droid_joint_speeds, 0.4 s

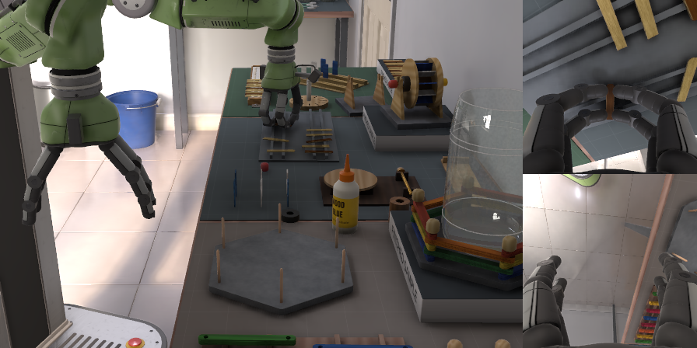R joints 30 -11 81 39 126 139 70, 461 -417 129, 0 0 -100, 89 45 0, 126, tips 18 -74 147, 18 74 147, -18 74 147, -18 -74 147. L joints 13 -24 85 29 35 -109 106, 473 291 11, 0 0 -100, -9 -100 0, 5, tips 18 11 131, 18 -10 131, -18 -10 131, -18 11 131. Torso joints 719. Base. Camera 951 -1079 503, -33 86 -39, 93 35 -1

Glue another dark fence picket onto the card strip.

[0.00, -0.02, 0.07, -0.06, 0.01, -0.01, 0.01, 0.00, 0.000, 0.000, 0.000, 0.000, 0.000, 0.000, 0.000, 0.000, 0.000, 0.000, 0.000, 0.000, 0.19, -0.16, 0.15, 0.23, 0.17, -0.32, -0.22, 1.00, 0.000, 0.000, 0.000, 0.000, 0.000, 0.000, 0.000, 0.000, 0.000, 0.000, 0.000, 0.000, -0.007, 0.000, 0.000, 0.000]
